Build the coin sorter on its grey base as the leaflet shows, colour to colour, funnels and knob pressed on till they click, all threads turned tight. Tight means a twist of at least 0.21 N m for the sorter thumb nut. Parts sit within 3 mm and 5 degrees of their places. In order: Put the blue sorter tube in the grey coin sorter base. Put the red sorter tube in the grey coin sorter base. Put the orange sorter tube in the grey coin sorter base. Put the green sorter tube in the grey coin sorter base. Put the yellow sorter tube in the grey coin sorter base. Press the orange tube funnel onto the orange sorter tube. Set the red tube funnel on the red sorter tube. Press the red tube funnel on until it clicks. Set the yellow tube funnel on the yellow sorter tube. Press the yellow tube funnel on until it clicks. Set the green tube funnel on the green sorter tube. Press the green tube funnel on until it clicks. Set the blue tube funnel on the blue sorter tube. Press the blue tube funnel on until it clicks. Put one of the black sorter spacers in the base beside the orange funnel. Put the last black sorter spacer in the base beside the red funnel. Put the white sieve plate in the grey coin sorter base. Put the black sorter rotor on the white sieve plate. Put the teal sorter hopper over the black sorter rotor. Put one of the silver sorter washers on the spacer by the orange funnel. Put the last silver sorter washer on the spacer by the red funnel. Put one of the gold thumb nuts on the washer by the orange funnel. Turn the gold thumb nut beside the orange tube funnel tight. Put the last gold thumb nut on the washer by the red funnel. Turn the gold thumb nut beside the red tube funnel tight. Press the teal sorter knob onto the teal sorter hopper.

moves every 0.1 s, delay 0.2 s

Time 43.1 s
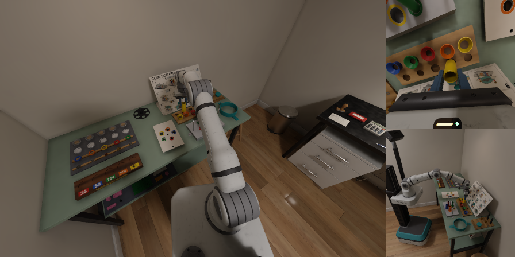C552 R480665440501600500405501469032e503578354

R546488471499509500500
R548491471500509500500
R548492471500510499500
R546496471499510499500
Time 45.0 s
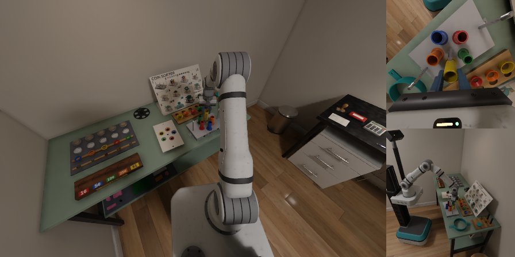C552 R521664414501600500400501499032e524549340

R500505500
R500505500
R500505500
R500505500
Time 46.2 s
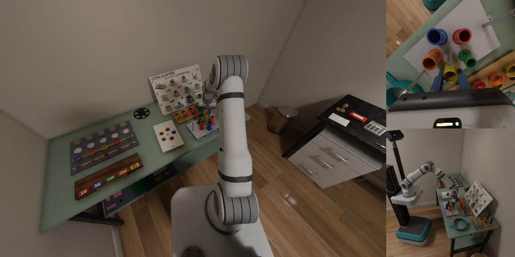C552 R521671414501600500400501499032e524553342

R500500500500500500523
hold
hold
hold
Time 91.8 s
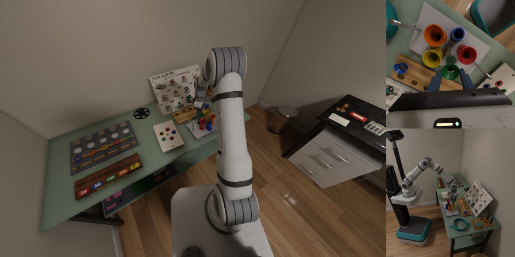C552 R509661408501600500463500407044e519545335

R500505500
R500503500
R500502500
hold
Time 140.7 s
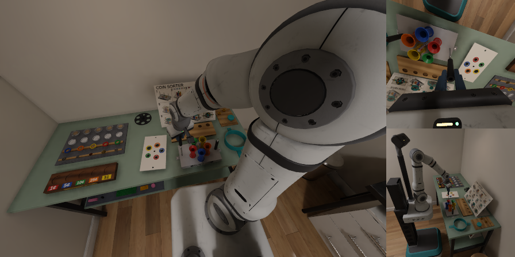C552 R481636340489598517417501444017e525516271

hold
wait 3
R500501500
R501502500
R501504500
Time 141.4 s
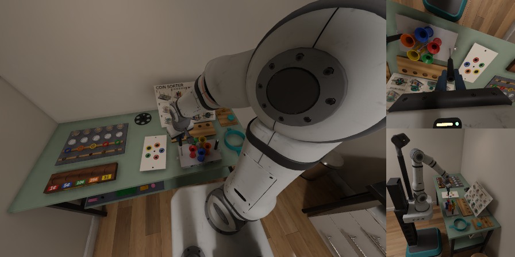C552 R480637340489598517417501444017e524516272

R500504500
R500505500
R500505500
R500505500
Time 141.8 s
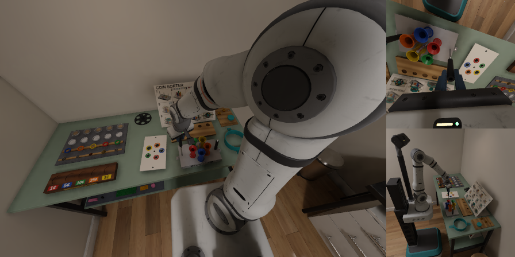C552 R481639340489598517417501444017e524516273

R500505500
R500505500
R500505500
R500505500
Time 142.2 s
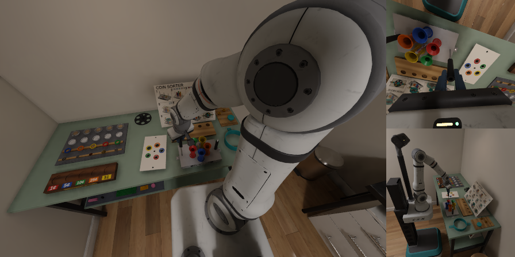C552 R481641340489598517417501444017e522516275

R500505500
R500505500
R500505499
R500505500
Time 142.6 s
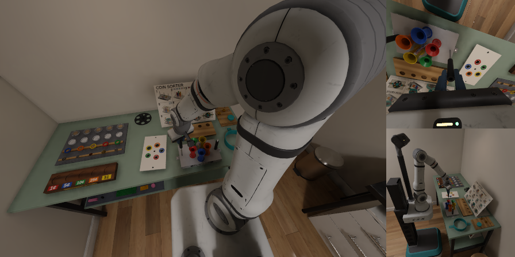C552 R481643340489598517417501444017e522517277

R501504500
R500500500
hold
hold
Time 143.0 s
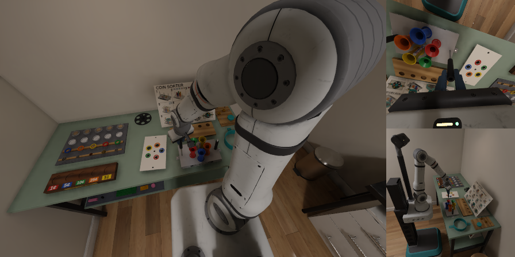C552 R480644340489598518417500444017e521517278

hold
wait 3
R501500501499500499500
R501500501499501499500
R500501501
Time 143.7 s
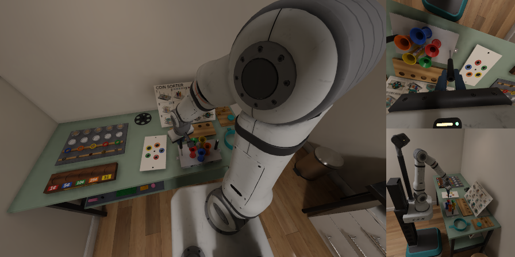C552 R480644340489598517417501444017e521517278

R499500500
R499500499
hold
R501500499
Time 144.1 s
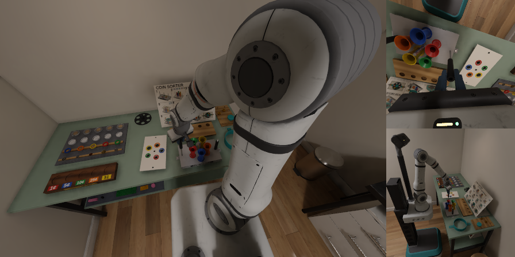C552 R480644340490598517417501445017e520517278

R501500499
R502500499
R502501499
R502501500
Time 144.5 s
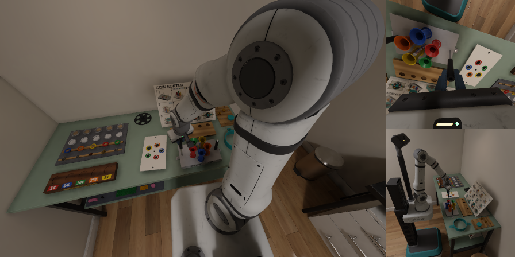C552 R480644340490598517417501445017e520517278

hold
R501500501
hold
R500501500
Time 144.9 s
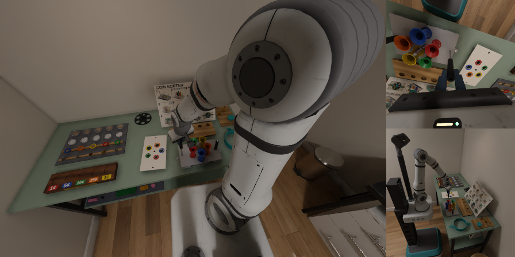C552 R481644340489598517417500445017e521517278

R500502499
hold
hold
hold
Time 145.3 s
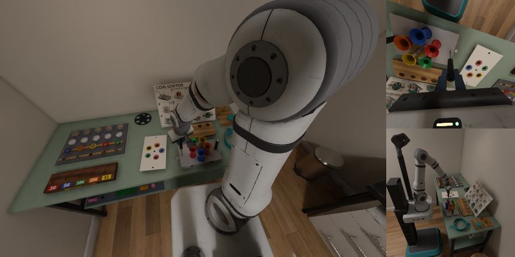C552 R480645340490598517417501445017e520517279

R501503500
R501507500
R501514500
R500520499
R500526500
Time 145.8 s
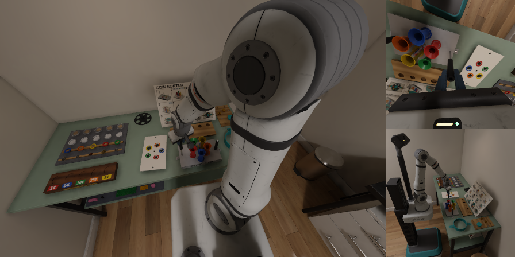C552 R481648340490598517417501445017e518518281

R500529500
R500528500
R501524499
R501518499
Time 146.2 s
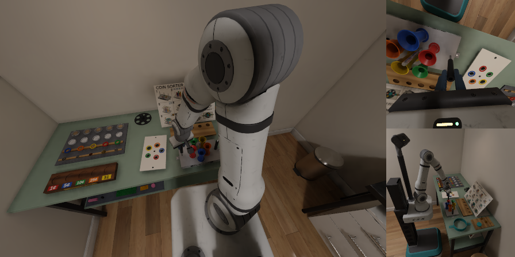C552 R480660340490598517417501445017e511521292

R501513499
R501508499
R501505499
hold
